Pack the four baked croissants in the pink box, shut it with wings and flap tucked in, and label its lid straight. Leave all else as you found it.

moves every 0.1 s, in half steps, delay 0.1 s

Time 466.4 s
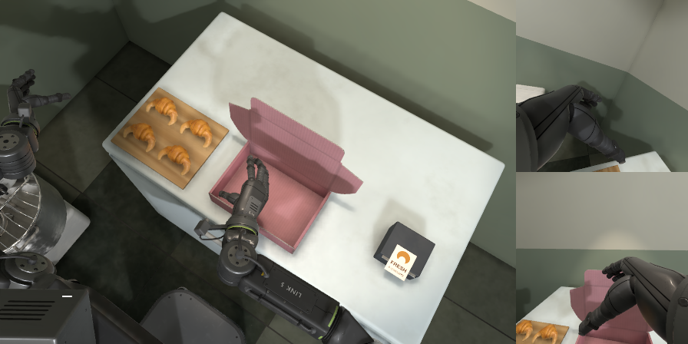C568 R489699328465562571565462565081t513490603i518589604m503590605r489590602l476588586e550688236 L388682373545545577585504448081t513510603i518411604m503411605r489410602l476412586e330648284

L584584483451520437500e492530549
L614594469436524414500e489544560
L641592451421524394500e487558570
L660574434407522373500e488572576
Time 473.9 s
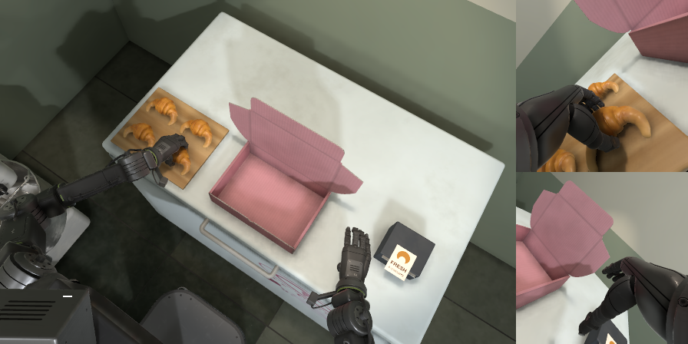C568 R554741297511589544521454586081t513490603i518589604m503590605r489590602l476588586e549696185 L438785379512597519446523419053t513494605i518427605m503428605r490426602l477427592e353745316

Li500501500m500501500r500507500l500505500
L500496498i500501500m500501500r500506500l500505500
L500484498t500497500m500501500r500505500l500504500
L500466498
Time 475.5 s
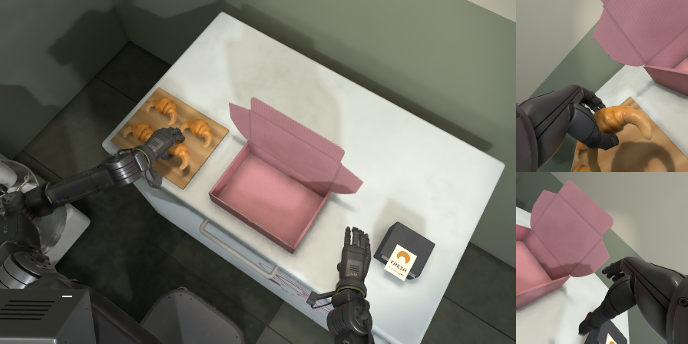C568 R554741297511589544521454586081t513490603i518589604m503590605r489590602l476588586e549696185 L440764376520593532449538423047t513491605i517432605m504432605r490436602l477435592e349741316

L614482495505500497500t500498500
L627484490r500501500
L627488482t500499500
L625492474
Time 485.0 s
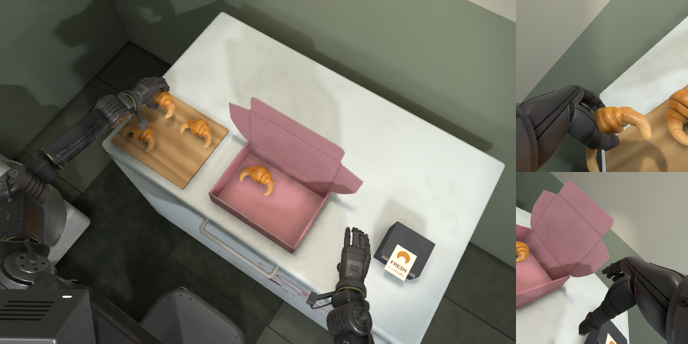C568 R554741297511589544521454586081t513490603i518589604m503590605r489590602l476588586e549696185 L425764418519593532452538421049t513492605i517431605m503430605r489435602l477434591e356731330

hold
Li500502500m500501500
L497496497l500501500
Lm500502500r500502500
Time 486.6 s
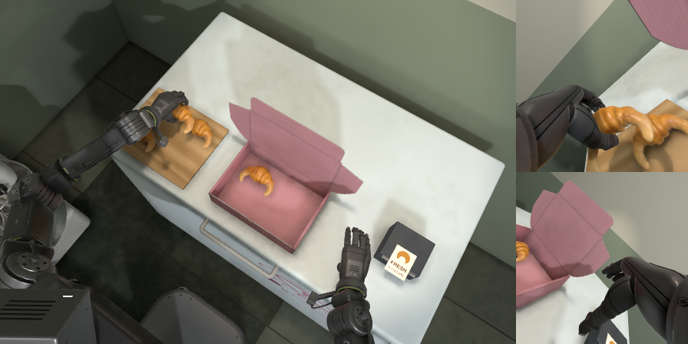C568 R554741297511589544521454586081t513490603i518589604m503590605r489590602l476588586e549696185 L441763405520592533451539422047t513491605i517432605m503432605r489436602l477436591e362739327

L604490414502504498500
L606490415502504498500e574534494
L609494417502506500500
L609496421500508500500
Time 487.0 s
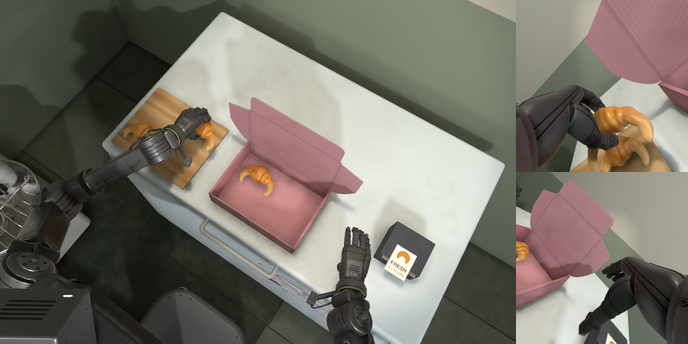C568 R554741297511589544521454586081t513490603i518589604m503590605r489590602l476588586e549696185 L461761389522592534450540423047t513491605i517432605m503432605r489436602l477436591e373746325

L612498424500510500500
L613498426500512500500
L613500426500512500500
L613500428498512500500e595506485
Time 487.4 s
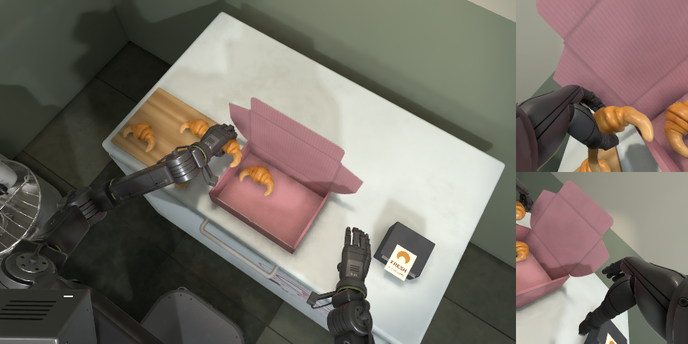C568 R554742297511589544521454586081t513490603i518589604m503590605r489590602l476588586e549696185 L481761376523592533446540426047t513491605i517432605m503432605r489436602l477436591e388750323

L613500428498510498500e595500483
L613500428500510498500e596496481
L611500428500512500500
L611500428500512500500
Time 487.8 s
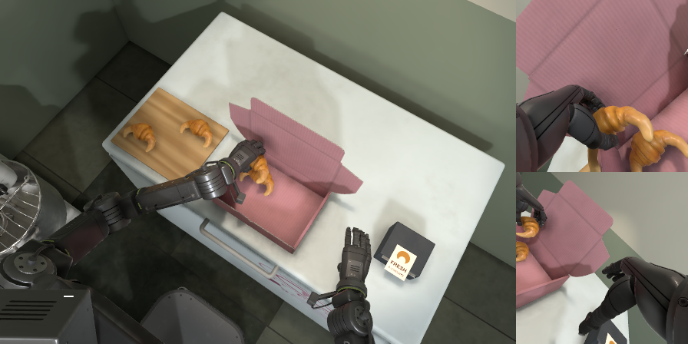C568 R554742297511589544521454586081t513490603i518589604m503590605r489590602l476588586e549696185 L501762363525592531442540429047t513491605i517432605m503432605r489436602l477436591e404751320

L611502428500512500500
L608512431498510500500
L596526436498508500500e582474472
L570552454495502503500e561470489
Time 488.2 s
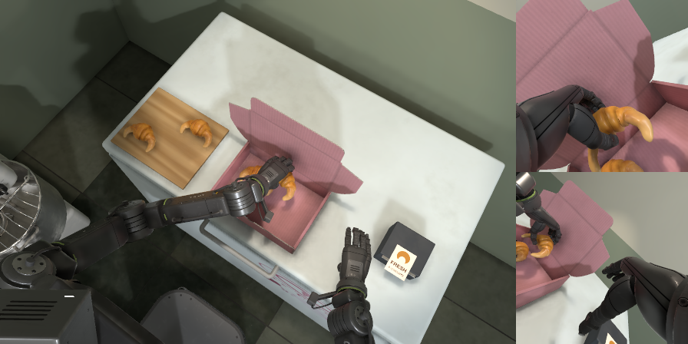C568 R554742297511589544521454586081t513490603i518589604m503590605r489590602l476588586e549696185 L518762353526592529437539433047t513491605i517432605m503432605r489436602l477436591e421749315

L539574473493494506500e541470501
L512590491489490506500e528476506
L502592500491488506500e524478505
L497582503493492506500e519482504
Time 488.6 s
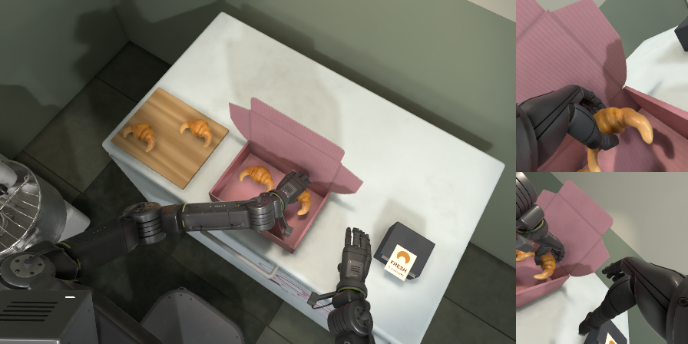C568 R554742297511589544521454586081t513490603i518589604m503590605r489590602l476588586e549696185 L531774345523594526436535431047t513491605i517432605m503432605r489436602l477436591e429745313

L496566501t500499500e515484503
L496540501t500501500i500498500m500498500r500497500l500496501e509488504
L496522499t500505500i500493500m500493500r500490501l500489500e507490505
Lt500507500i500490500m500491500r500486500l501488499e505492503
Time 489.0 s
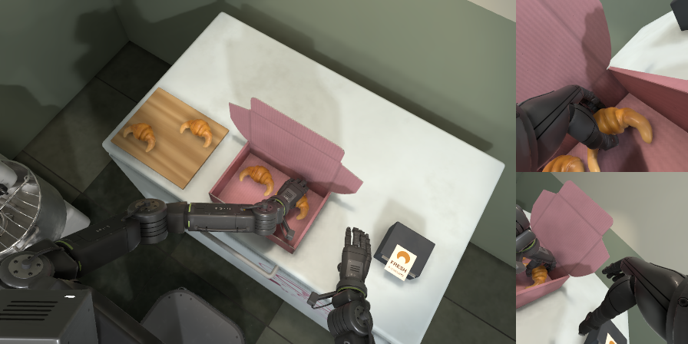C568 R554742297511589544521454586081t513490603i518589604m503590605r489590602l476588586e549696185 L531787345520595524438531428048t513492605i517432605m503431605r489436602l477435592e432742314

Lt500507500m500493500r500489500
Lt500504500r500494499l500496499
Ll500497499
hold
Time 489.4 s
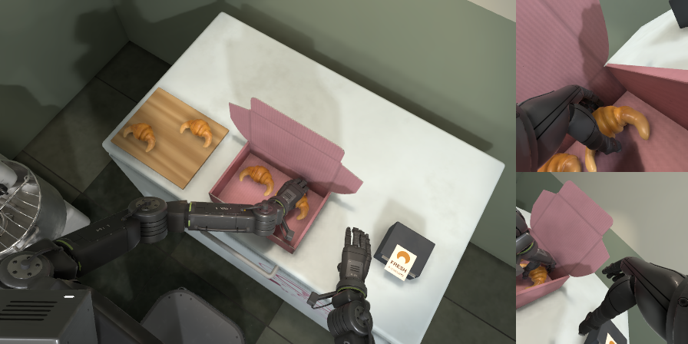C568 R554741297511589544521454586081t513490603i518589604m503590605r489590602l476588586e549696185 L531788345520595524438531428064t513499605i517422606m503422605r489422603l477423591e432741314

hold
hold
L496498501
hold
hold
L496498501
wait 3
L495454497503504497500e490482529
L493414495507508494500e477472546
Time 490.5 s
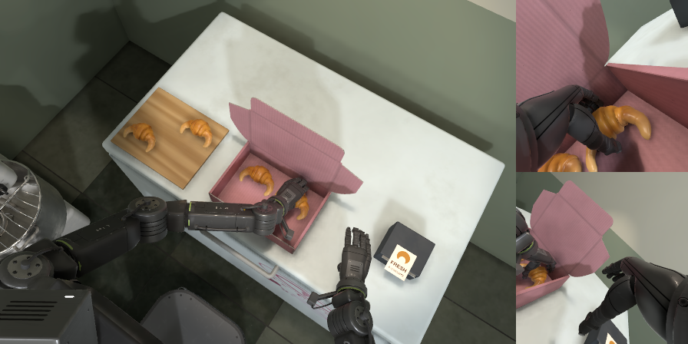C568 R554742297511589544521454586081t513490603i518589604m503590605r489590602l476588586e549696185 L530788345520595524438531428065t513500605i517422606m503422605r489421602l477420590e432741315

L487382495508512492500e468466558
L475380499508512490500t500503500i500496500m500496500r500497500l500497499e461470554
L449400517507506492500e442478554
L418428537505498495500e423488552
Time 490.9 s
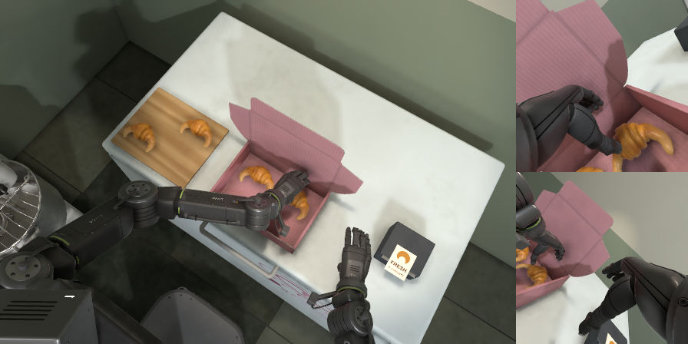C568 R554742297511589544521454586081t513490603i518589604m503590605r489590602l476588586e549696185 L528769345526593527435537433070t513502605i517419606m503420606r489420602l477419589e426737323

L391460555503492497500e404496550
L379480564502490500500
L373490567500488500500
L373494567500488500500
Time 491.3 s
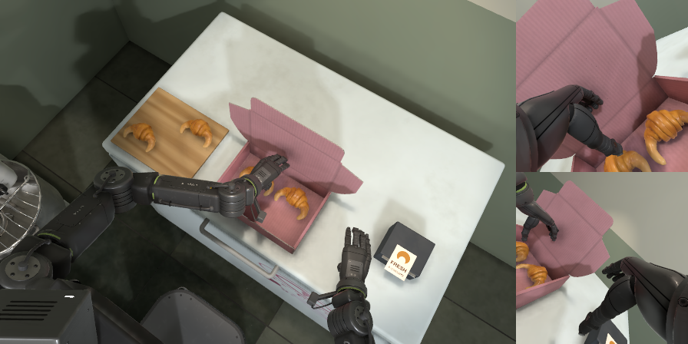C568 R554742297511589544521454586081t513490603i518589604m503590605r489590602l476588586e549696185 L511762354526592530439540432072t512503605i517418605m503418605r489418602l477418589e411735332

L373496567500488500500e389490525
L373494567502488500500e388482521
L374496569502486500500e390478514
L374496571500486500500e395476507
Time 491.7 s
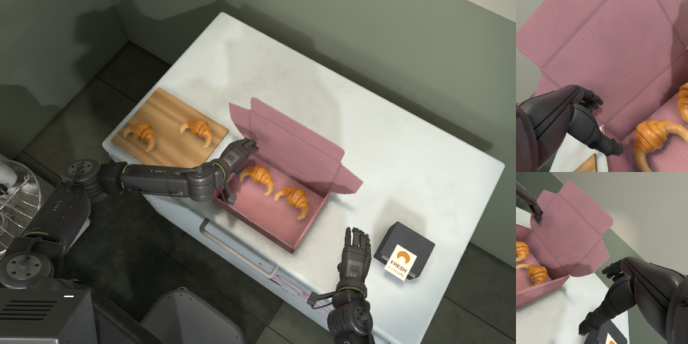C568 R554742297511589544521454586081t513490603i518589604m503590605r489590602l476588586e549696184 L490761366524591532444540428072t513503605i517418605m503418605r489418602l477418589e392734336

L379498576500488500500e400472502
L383502581498492500500e405468498
L391506590e418464498
L398510596497500503500
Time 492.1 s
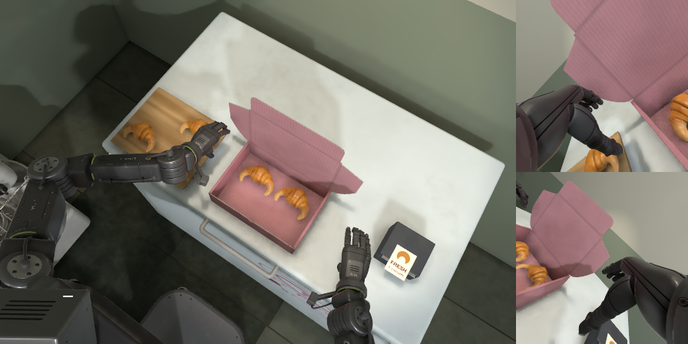C568 R554741297511589544521454586081t513490603i518589604m503590605r489590602l476588586e549696184 L469761379523592533449540424072t513503605i517418605m503418605r489418602l477418589e374730337

L404514603497504503500
L414514601497504503500
L438508573
hold
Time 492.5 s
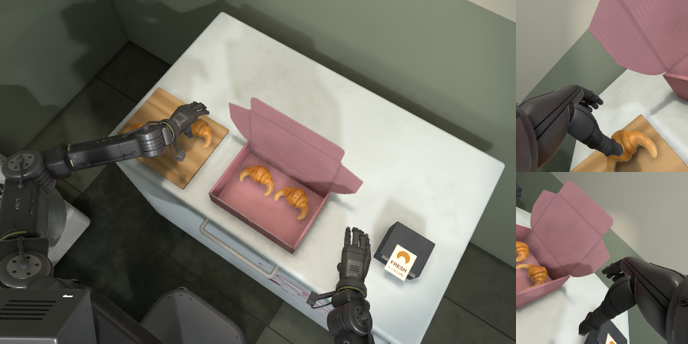C568 R554741297511589544521454586081t513490603i518589604m503590605r489590602l476588586e549696185 L454764397522593531447538424072t513503605i517418605m503418605r489418602l477418589e363723337

hold
hold
hold
hold
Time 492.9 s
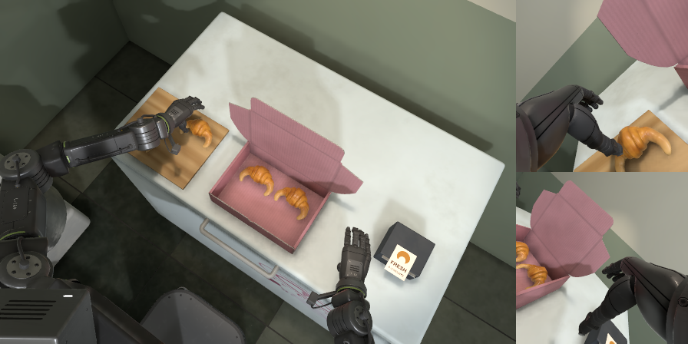C568 R554741297511589544521454586081t513490603i518589604m503590605r489590602l476588586e549696185 L451764400522593531447538424072t513503605i517418605m503418605r489418602l477418589e361722337

hold
L500500498
L502502498
hold
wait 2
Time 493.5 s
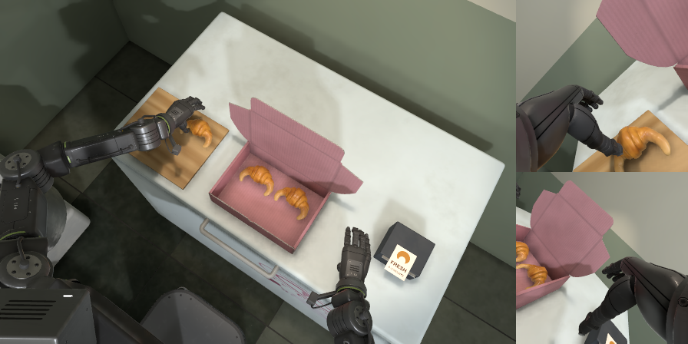C568 R554741297511589544521454586081t513490603i518589604m503590605r489590602l476588586e549696185 L452764399521593531447538424072t513503605i517418605m503418605r489418602l477418589e362722337

L504526507495498505500
L508552517488496509500
L513572520484496512500
L513572520482496510500
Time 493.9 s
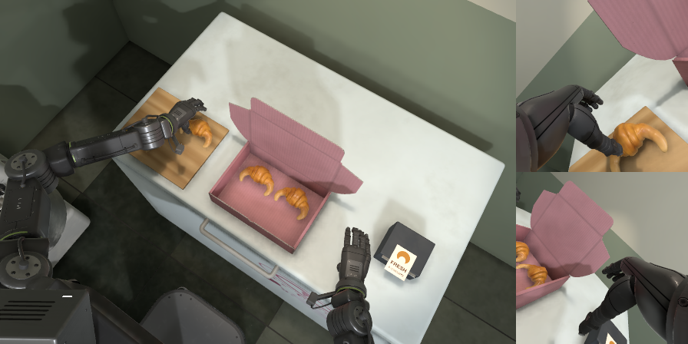C568 R554741297511589544521454586081t513490603i518589604m503590605r489590602l476588586e549696184 L453770401518595527447533422072t513503605i517418605m503418605r489418602l477418589e364723337

L509566512486496509500e544512507
L503558505489498506500t500498500i500502500m500502500r500502500l500501501e536510504
L498548500t500497500i500501500m500501500e525510503
L498538498498500502500i500501500e516512499
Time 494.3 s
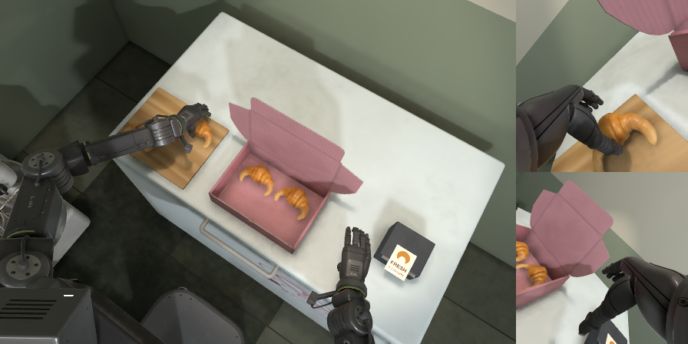C568 R554742297511589544521454586081t513490603i518589604m503590605r489590602l476588586e549696185 L454782403513597519446523419070t513502605i517419606m503419605r489419602l477419589e372726338

L498522498t500499500
Lt500498500i500501500m500501500
Lt500501500m500502500
Lt500498500m500501500r500504500l500503502
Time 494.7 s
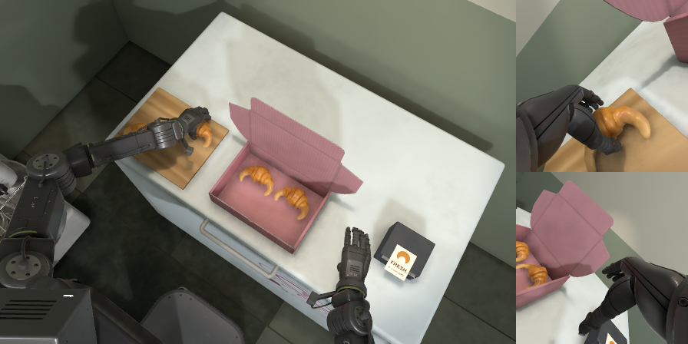C568 R554742297511589544521454586081t513490603i518589604m503590605r489590602l476588586e549696184 L454786403512597519446522419067t513499605i517420606m503420605r489420602l477420590e374727338

Li500501500m500502500r500503500l499499500
Lt500493500i500507500m500507500r500506500l500504501
Lt500496500i500510500m500510500r500506500l500505501
Lt500496500i500504500m500505500r500505500l500503501
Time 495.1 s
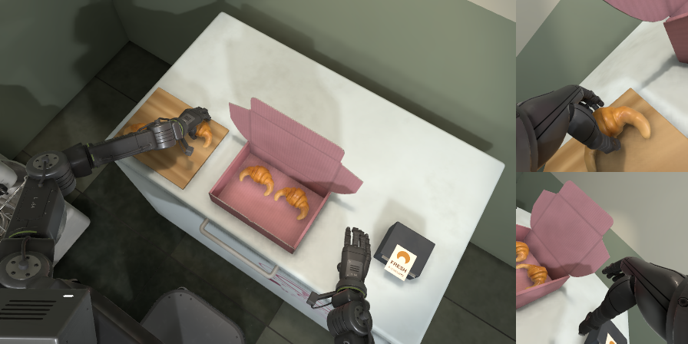C568 R554741297511589544521454586081t513490603i518589604m503590605r489590602l476588586e549696184 L454786403512597519446522419058t513496605i517425606m503425605r489425602l477423591e374727338

Lt500496500i500504500m500504500r500504500l500504501
hold
Lt500499500i500499500m500501500l500504500
Lt500498500i500501500m500501500r500505500l500505500
L498484498t500497500l500504500
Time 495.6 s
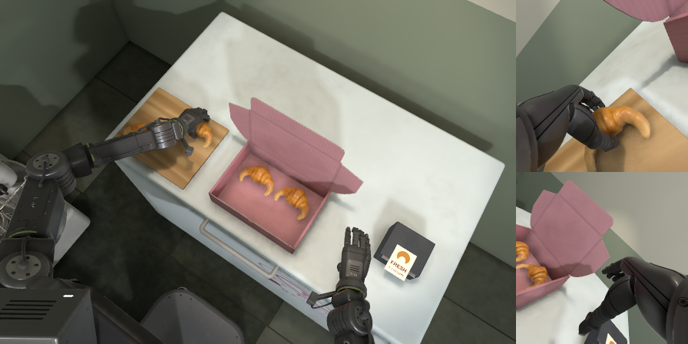C568 R554741297511589544521454586081t513490603i518589604m503590605r489590602l476588586e549696184 L454786403512597519446522419052t513494605i517429606m503429606r489431602l477429592e374727338

L500466498
L500440490507500494500m500502500
L504422481512500491500l500501500
L502406471520500487500
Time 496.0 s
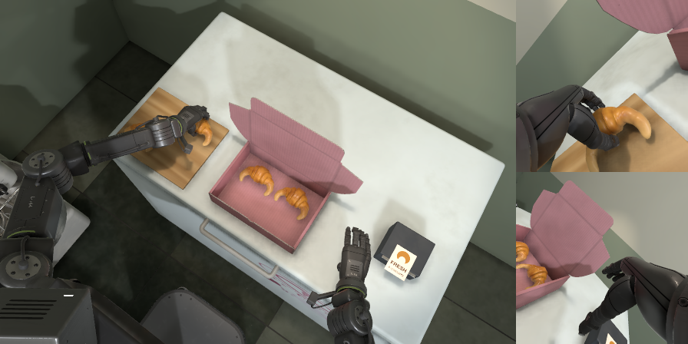C568 R554742297511589544521454586081t513490603i518589604m503590605r489590602l476588586e549696184 L454779403513597521446525419050t513493605i517430606m503430606r489434602l477433592e372726339

L503402469521500485500t500497500i500501500r500501500l500501500
L503428477516500488500
Lm500502500l500501500
L501490496i500502500r500501500
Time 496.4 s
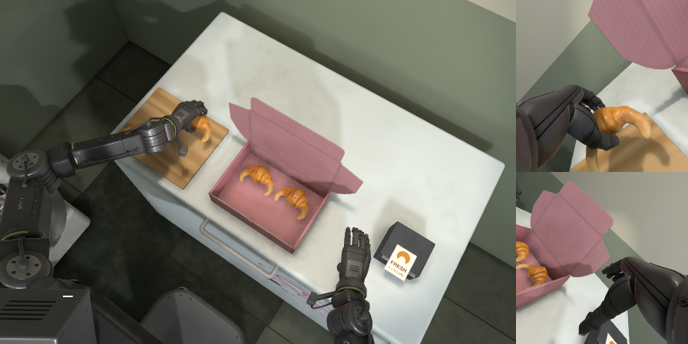C568 R554741297511589544521454586081t513490603i518589604m503590605r489590602l476588586e549696184 L455766399520593531449536422049t513492605i517430606m503430606r489435602l477433592e365724337

hold
Lr500502500l500501500
L500498492t500497500
L514492460502500500500
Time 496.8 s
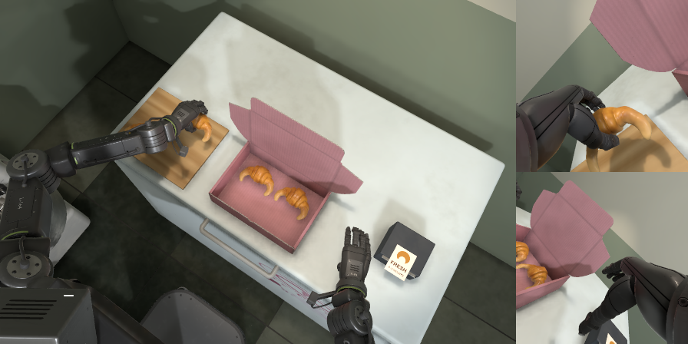C568 R554742297511589544521454586081t513490603i518589604m503590605r489590602l476588586e549696185 L455764399520593531449537423048t513492605i517431606m503431606r489435602l477434592e365724337

L532486423503500497500
L549482395505500497500m500502500e513520495
L557484387505500497500e528524498
L566490389t499497500l500501500
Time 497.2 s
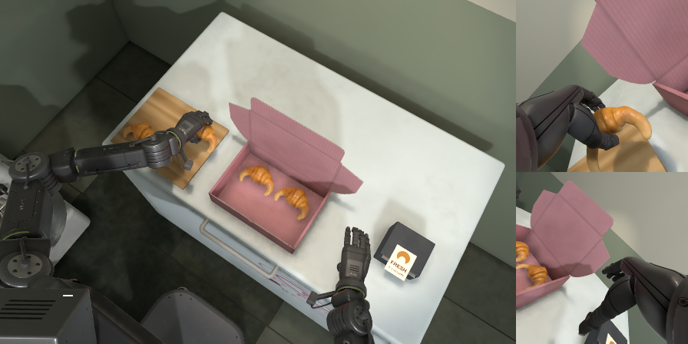C568 R554741297511589544521454586081t513490603i518589604m503590605r489590602l476588586e549696184 L461762386522592534450540423047t513492605i517431606m503432606r489436602l477435592e365726336

L573494394r500501500
L578498397498500500500
L580500400t500498500
L583502402r500501500l500501500e592534492
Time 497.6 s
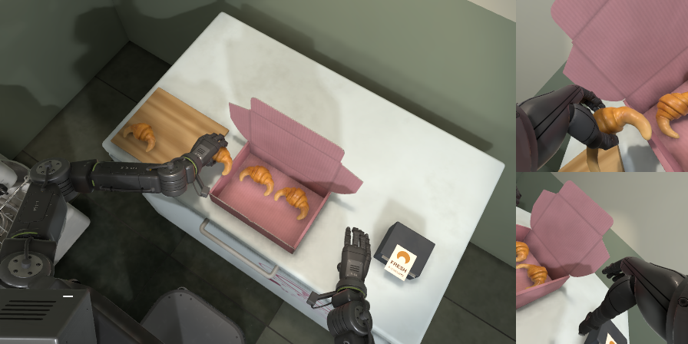C568 R554742297511589544521454586081t513490603i518589604m503590605r489590602l476588586e549696185 L474762368522591534450541423047t513491605i517431606m503432606r489437602l477436592e374732336

L583506404498502500500
L577520411495502503500
L565538424491502506500r500501500
L542560450486500509500
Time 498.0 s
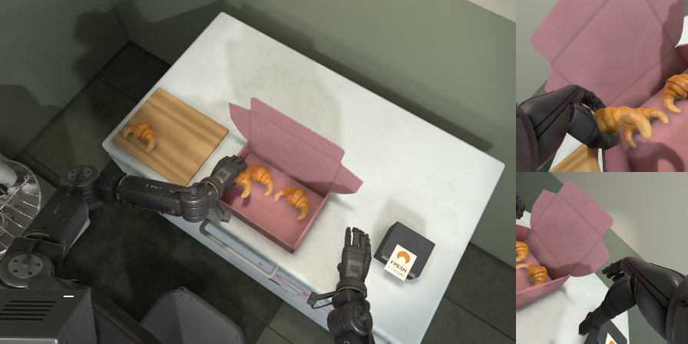C568 R554742297511589544521454586081t513490603i518589604m503590605r489590602l476588586e549696185 L488764352521592532449538423047t513491605i517431606m503432606r489437602l477436592e390738334

L523576474482500510500t500499500e535522482
L507586492480500513500e517516486
L500586500482500510500e512514487
L498576500e507514486
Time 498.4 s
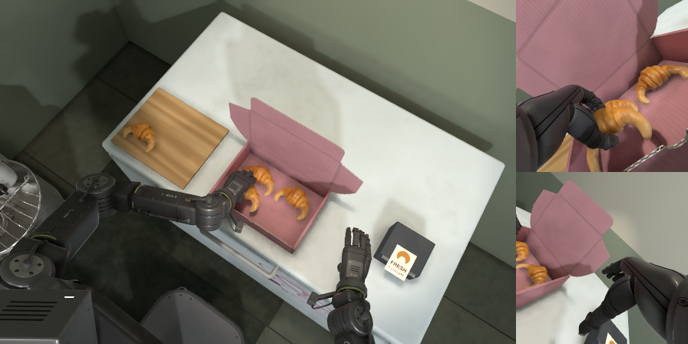C568 R554742297511589544521454586081t513490603i518589604m503590605r489590602l476588586e549696185 L492777347514596523447527420047t513492605i517432606m503433606r489437602l477436592e397743330

L496562499495500503500
R498498498 L496540499t500501500i500498500m500498500r500497500l500496500
L496520499t500505500i500493500m500493500r500489500l500491500
L498506500t500507500i500491500m500490500r500486500l500486498
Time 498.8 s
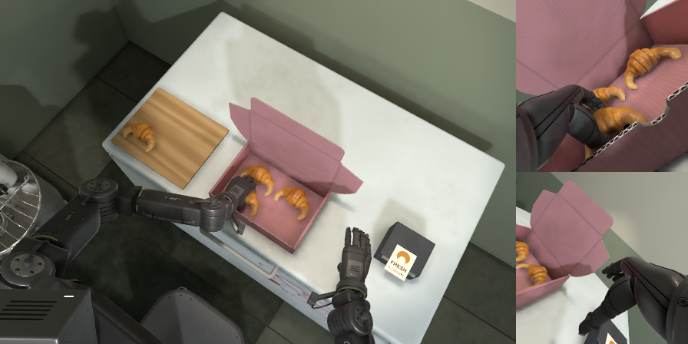C568 R554742297511589544521454586081t513490603i518589604m503590605r489590602l476588586e549696184 L492787347512597519446522419050t513493605i517430606m503431606r489435602l477434592e398745328

Lt500506500i500493500r500488500l500490498
Lm500495499l500495499
hold
hold
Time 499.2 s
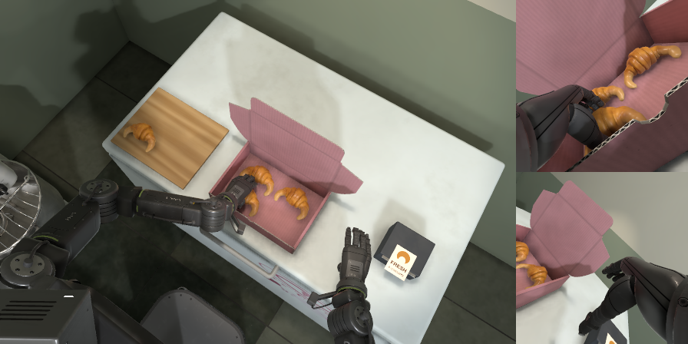C568 R554741297511589544521454586081t513490603i518589604m503590605r489590602l476588586e549696185 L492788347512597519446523419064t513499605i517422606m503422606r489422602l477422590e398745328

Ll500498499
hold
L496498501
Ll500501500
Ll500501501
L496498501l500502501
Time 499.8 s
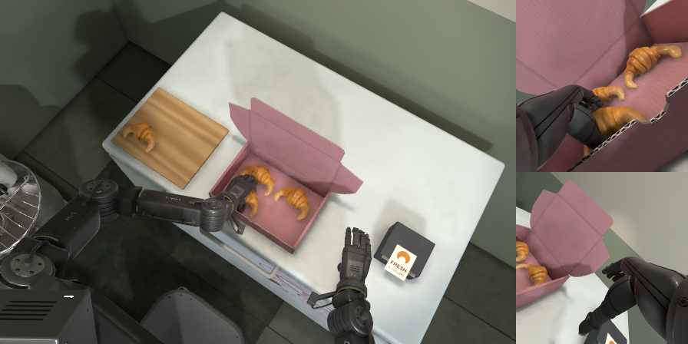C568 R554741297511589544521454586081t513490603i518589604m503590605r489590602l476588586e549696185 L492788347512597519446523419066t513500605i517422606m503421605r489421602l477421590e398745328

Ll500501501
Ll500499500
hold
L498478498503500497500
L495440497511500494500
L495406497516500490500
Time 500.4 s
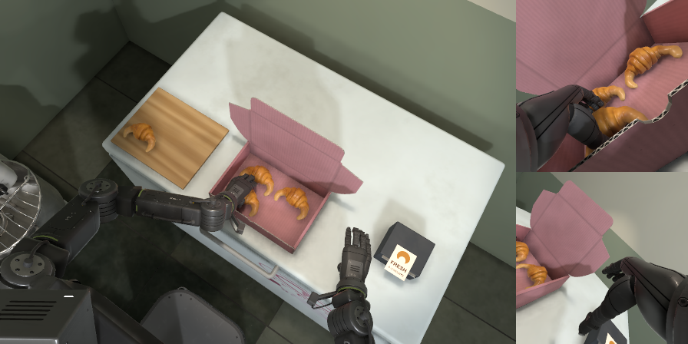C568 R554742297511589544521454586081t513490603i518589604m503590605r489590602l476588586e549696185 L492787347512597519446523419066t513500605i517422606m503421605r489421602l477421590e398745328

L491388498520500487500e491476523
L477394507518500488500t500503500i500496500m500497501r500497500l500497499e475472526
L449410521514500489500e449468528
L421436540511500494500m500498500e417468524
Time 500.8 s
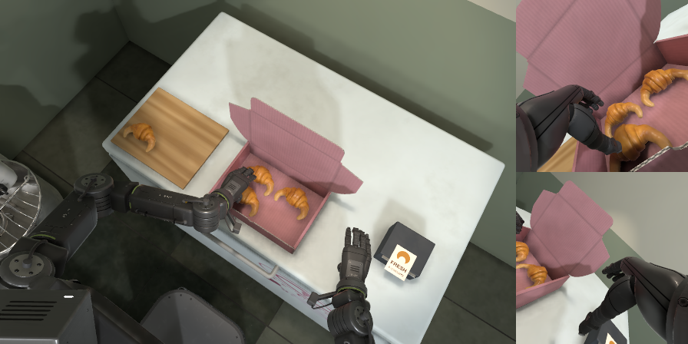C568 R554742297511589544521454586081t513490603i518589604m503590605r489590602l476588586e549696184 L491770348519594529448535422067t513501605i517421606m503420605r489420602l477420590e395742331

L397462551e393466517
L385482556e381462510
L382490559502500498500e378456502
L382494561e380450496
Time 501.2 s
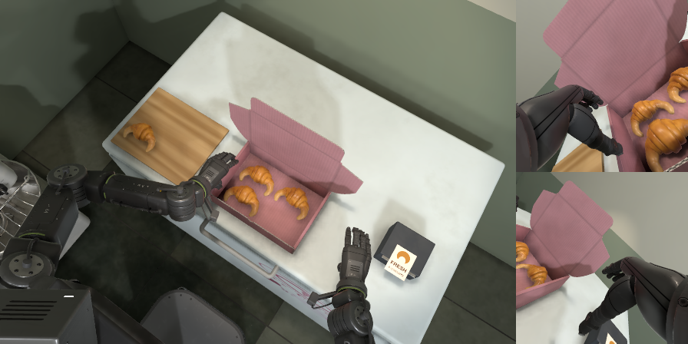C568 R554741297511589544521454586081t513490603i518589604m503590605r489590602l476588586e549696185 L479762354521592533449540424072t513503605i517418606m503418605r489418602l477418589e379736334

L384498560500498500500e385446490
L384500560e392440485
L385502562500496500500
L385504562498496500500
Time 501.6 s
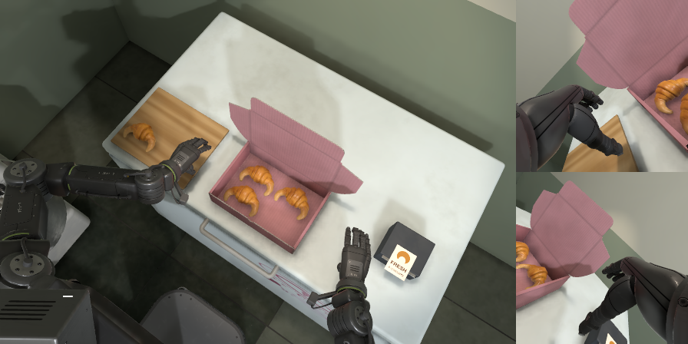C568 R554741297511589544521454586081t513490603i518589604m503590605r489590602l476588586e549696185 L456761366522591534450540424072t513503605i517418606m503418605r489418602l477418589e359727333

L385504564498494500500
L385506564
L385506564498496502500
L387506562498496502500
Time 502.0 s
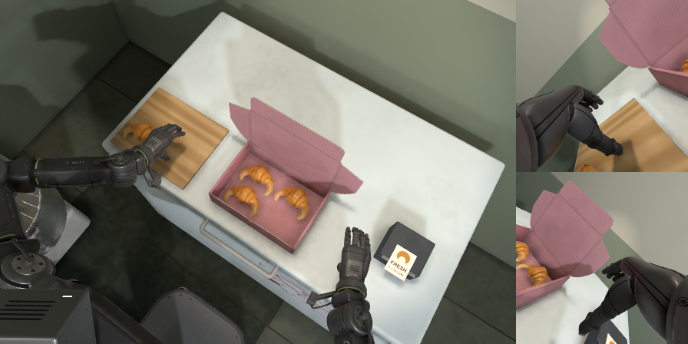C568 R554741297511589544521454586081t513490603i518589604m503590605r489590602l476588586e549696185 L437762377521592533452539422072t513503605i517418606m503418605r489418602l477418589e343716328

L387506562498496502500
L387506562498494500500
L385506564
L407504551500496500500
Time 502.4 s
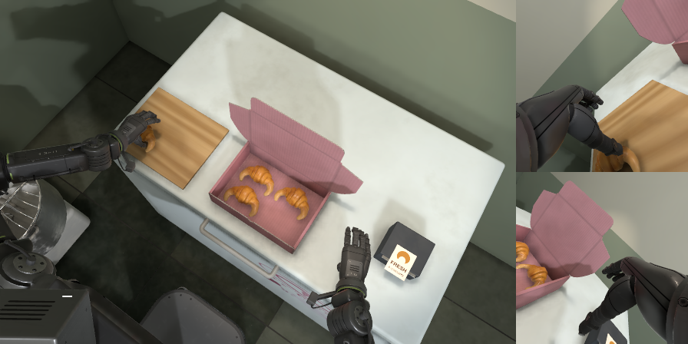C568 R554741297511589544521454586081t513490603i518589604m503590605r489590602l476588586e549696185 L418763388519592533453538420072t513503605i517418606m503418605r489418602l477418589e334706323

L443502531500498502500
L478500511
hold
L500498498
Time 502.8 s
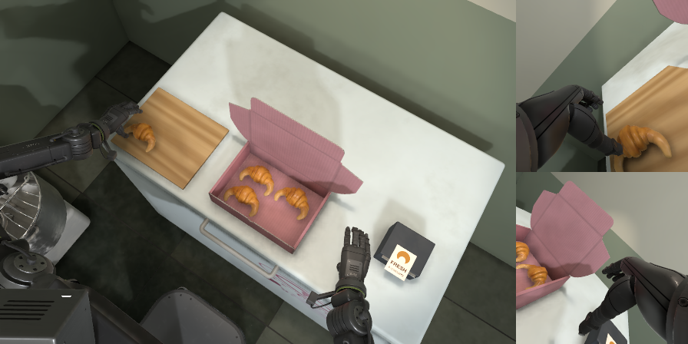C568 R554741297511589544521454586081t513490603i518589604m503590605r489590602l476588586e549696185 L405764395519593533454538420072t513503605i517418606m503418605r489418602l477418589e332702321

hold
hold
hold
L501500496
hold
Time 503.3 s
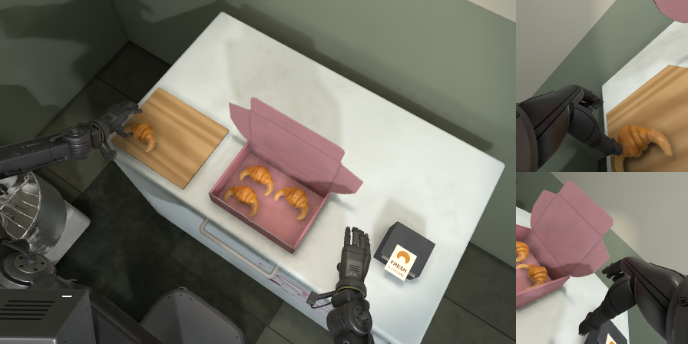C568 R554741297511589544521454586081t513490603i518589604m503590605r489590602l476588586e549696185 L405764395518593533454537420072t513503605i517418606m503418605r489418602l477418589e332702321

hold
hold
hold
L504526507495502503500
L508552517487504507500
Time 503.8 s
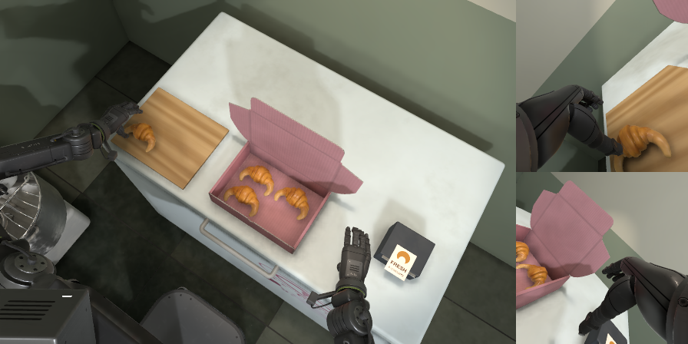C568 R554741297511589544521454586081t513490603i518589604m503590605r489590602l476588586e549696185 L406764395518593533454537420072t513503605i517418606m503418605r489418602l477418589e332702321

L511572524482506510500
L511572522482506510500
L507566515486504509500
L503558505491502506500t500498500i500501500m500502500r500502500l500502501e529526520
